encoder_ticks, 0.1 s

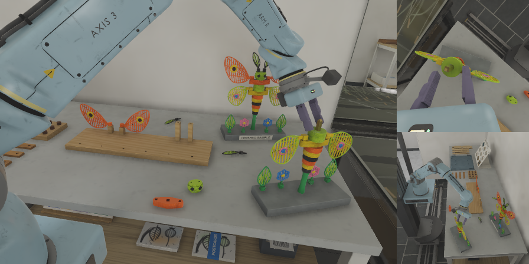R joints 44 46 3 78 -62 72 -91, 445 -492 222, -34 -44 -83, -79 61 0, 45. Torso joints 584. Base. Camera -126 -317 464, 88 13 -45, 16 -99 4
2549,2570,2085,2939,1340,2866,1011,45,584,0,0,2048

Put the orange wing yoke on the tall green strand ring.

2530,2548,2082,2929,1344,2908,989,45,584,0,0,2048
